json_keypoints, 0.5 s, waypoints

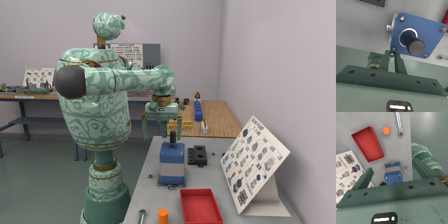R 352 -355 293, 1 0 -100, -100 0 -1, 110. L 339 -90 195, -1 1 -100, -2 -100 -1, 16. Base. Camera 428 -1158 621, -7 96 -28, 100 7 0
{"right": {"points": [351.2, -355.1, 412.8, 416.9, -355.1, 293.1, 286.9, -355.2, 292.4]}, "left": {"points": [340.3, -91.6, 314.8, 338.8, -108.0, 194.6, 339.5, -72.0, 195.0]}, "base": [0.0, 0.0, 0.000]}

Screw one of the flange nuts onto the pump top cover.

{"right": {"points": [351.1, -354.3, 413.0, 416.7, -354.2, 293.4, 286.7, -354.3, 292.7]}, "left": {"points": [340.5, -95.7, 309.7, 340.0, -105.5, 189.7, 340.2, -85.5, 189.7]}, "base": [0.0, -0.1, 0.000]}
